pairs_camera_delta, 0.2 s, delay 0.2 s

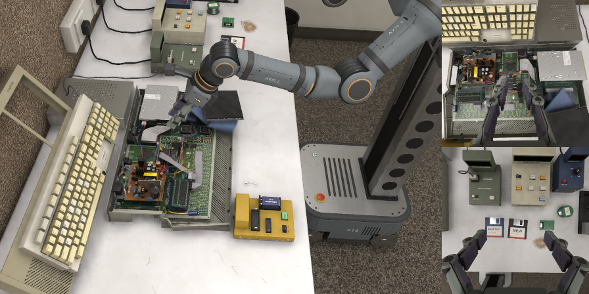R 32 -526 1395, -38 59 71, 5 -75 65, 106. L -122 -80 1080, -57 52 64, 5 -76 65, 30. Camera 926, 4 -65 -76

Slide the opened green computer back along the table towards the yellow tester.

R: position x=+0 y=+0 z=+0 rotation rx=-0.1 ry=+0.0 rz=+0.0 | L: position x=+16 y=-76 z=+91 rotation rx=-0.7 ry=+4.4 rz=-3.9 grip=-3
